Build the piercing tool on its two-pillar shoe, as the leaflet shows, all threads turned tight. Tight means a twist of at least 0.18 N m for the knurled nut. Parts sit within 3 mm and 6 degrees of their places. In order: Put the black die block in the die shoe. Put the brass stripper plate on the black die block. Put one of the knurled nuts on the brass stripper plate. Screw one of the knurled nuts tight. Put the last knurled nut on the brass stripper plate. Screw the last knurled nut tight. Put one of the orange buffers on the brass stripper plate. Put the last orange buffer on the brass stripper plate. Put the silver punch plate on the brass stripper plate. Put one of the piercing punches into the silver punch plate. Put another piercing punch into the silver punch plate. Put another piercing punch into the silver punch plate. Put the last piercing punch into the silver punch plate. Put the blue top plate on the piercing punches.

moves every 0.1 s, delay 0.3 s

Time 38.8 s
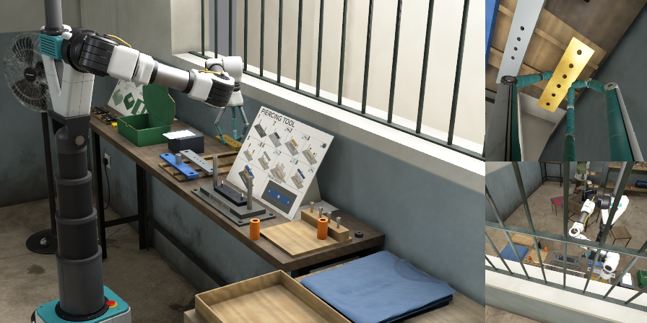C520 R488698878501600501588499548034t500463699i506516695m495516695e478627783

R507477435t500521495m500488498e505486438
R513480435t500522495i499488498m501487498e502484437
R518483435499499501500e498484438
R521485437e495482440
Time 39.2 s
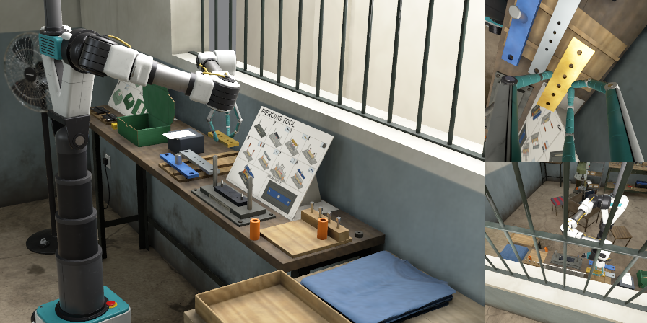C520 R485690857501600501587499549035t500463700i506516695m494516695e481623762

R523487437
R523490437
R523493436
R521496435499499501500
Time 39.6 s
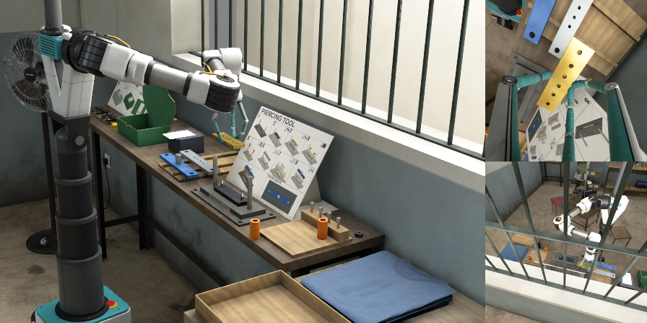C520 R491685835500600501587499550035t500463700i506516695m494516695e480618741

R517501435
R510506435
R501513436
R491521439
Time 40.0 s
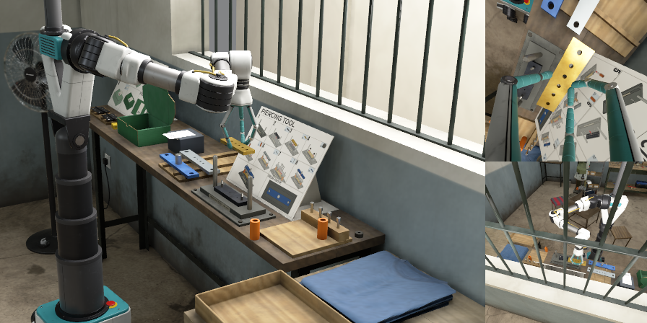C520 R500684813500600500586500550035t500463700i506516695m494516695e474612722

R482528448499499500500
R477533460
R479532475m501488498
R486528487
